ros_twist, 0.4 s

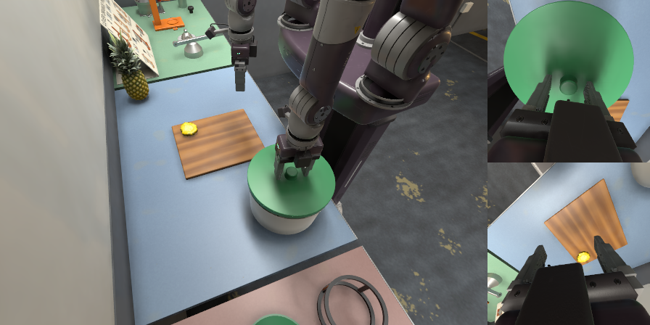R 278 -142 1029, 0 0 -100, 45 89 0, 92. L 289 209 969, 1 0 -100, 96 -26 1, 62. Base. Camera 552 494 1496, -25 -55 -80, -91 41 0

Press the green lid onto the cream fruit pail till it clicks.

right_twist: {linear: {x: 0.000, y: 0.000, z: 0.000}, angular: {x: 0.00, y: 0.00, z: 0.00}}
right_gripper: {position: 0.092}
left_twist: {linear: {x: 0.000, y: 0.001, z: 0.049}, angular: {x: 0.00, y: 0.00, z: 0.00}}
left_gripper: {position: 0.094}
cmd_vel: {linear: {x: 0.000, y: 0.000}, angular: {z: 0.000}}
